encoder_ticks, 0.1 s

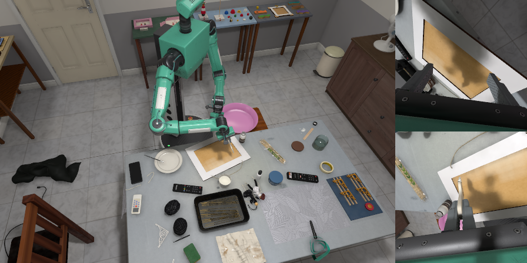R joints 41 60 -51 105 -110 71 82, 577 -343 237, 23 22 -95, -69 -65 -32, 6. L joints 18 1 -62 96 -159 69 -129, 410 -203 119, 19 -54 -82, 28 83 -48, 100. Torso joints 790. Base. Camera 873 -1230 1545, -31 52 -80, 86 51 -1
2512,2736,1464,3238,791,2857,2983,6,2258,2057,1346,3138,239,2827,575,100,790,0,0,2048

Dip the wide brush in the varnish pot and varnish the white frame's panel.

2512,2736,1464,3237,792,2857,2982,0,2273,2046,1311,3106,190,2827,569,100,790,0,0,2048
